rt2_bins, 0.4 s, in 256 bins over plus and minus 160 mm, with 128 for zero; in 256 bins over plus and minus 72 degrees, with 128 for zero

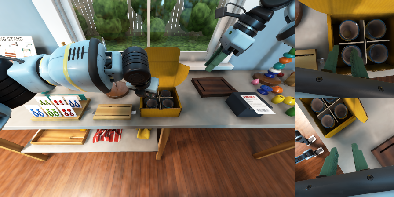R 580 -236 240, 10 34 -94, 93 -35 -3, 30. L 562 4 114, 46 -13 -88, -27 -96 0, 25. Base. Head 0 46. Camera 227 -1 423, 70 0 -72, 0 -100 0

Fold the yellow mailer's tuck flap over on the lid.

0 174 171 151 134 125 153 186 147 143 174 128 128 91 181 128 128 128 128 128
